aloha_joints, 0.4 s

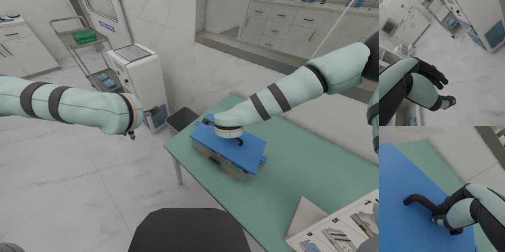R joints 116 46 -121 123 -140 91 -58, 443 -170 132, 0 -1 -100, 71 -71 1, 0, tips 13 34 105, 18 42 105, 3 42 103. L joints 95 65 -79 139 129 -142 -163, 387 204 226, 0 0 -100, -64 -76 0, 24, tips 12 -21 105, 18 -57 105, 4 -57 105. Torso joints 242. Base. Head 0 44. Camera 141 0 580, 62 0 -78, 0 -100 0
[1.659, 1.137, -1.376, 2.428, 2.247, -2.481, -2.846, 0.29, 0.012, -0.021, 0.105, 0.018, -0.057, 0.105, 0.004, -0.057, 0.105, 2.028, 0.797, -2.112, 2.148, -2.437, 1.596, -1.011, 0.00, 0.013, 0.034, 0.105, 0.018, 0.042, 0.105, 0.003, 0.042, 0.103, 0.242, 0.000, 0.000, 0.000, 0.001, 0.769]

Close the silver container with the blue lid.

[1.659, 1.137, -1.376, 2.429, 2.247, -2.480, -2.845, 0.29, 0.012, -0.021, 0.105, 0.018, -0.057, 0.105, 0.004, -0.057, 0.105, 2.033, 0.760, -2.112, 2.121, -2.405, 1.642, -1.006, 0.00, 0.016, 0.045, 0.101, 0.017, 0.033, 0.102, 0.003, 0.041, 0.103, 0.242, 0.000, 0.000, 0.000, 0.002, 0.769]
